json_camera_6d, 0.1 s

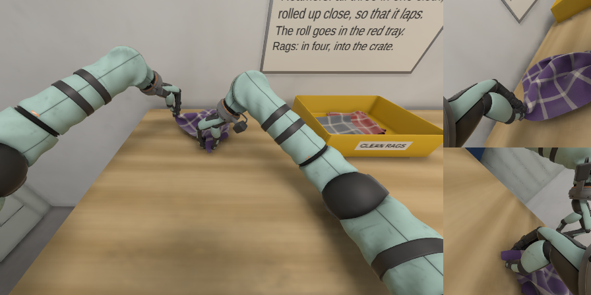R -39 -6 485, -2 76 65, -96 -18 19, 10, tips 13 26 105, 18 51 105, 4 48 105. L -150 -121 543, 5 70 71, -42 66 -62, 0, tips 9 -33 104, 17 -37 103, 4 -40 105. Base. Head 0 18. Camera 321, 0 -76 -64
{"right": {"position": [-0.039, -0.006, 0.485], "rotation": [-0.265, 0.621, -0.738, -0.964, -0.185, 0.191], "gripper": 0.010, "thumb": [0.013, 0.026, 0.105], "index": [0.018, 0.051, 0.105], "middle": [0.004, 0.048, 0.105]}, "left": {"position": [-0.150, -0.121, 0.543], "rotation": [0.906, 0.270, -0.326, -0.421, 0.660, -0.622], "gripper": 0.000, "thumb": [0.009, -0.033, 0.104], "index": [0.017, -0.037, 0.103], "middle": [0.004, -0.040, 0.105]}, "base": [0.000, 0.000, 0.000], "head": [0.001, 0.314]}

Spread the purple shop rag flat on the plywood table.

{"right": {"position": [-0.039, -0.005, 0.487], "rotation": [-0.265, 0.621, -0.738, -0.964, -0.185, 0.190], "gripper": 0.000, "thumb": [0.013, 0.032, 0.105], "index": [0.018, 0.046, 0.105], "middle": [0.004, 0.043, 0.105]}, "left": {"position": [-0.150, -0.121, 0.543], "rotation": [0.906, 0.271, -0.326, -0.422, 0.660, -0.622], "gripper": 0.000, "thumb": [0.016, -0.061, 0.090], "index": [0.016, -0.023, 0.095], "middle": [0.004, -0.030, 0.099]}, "base": [0.000, 0.000, 0.000], "head": [0.001, 0.316]}
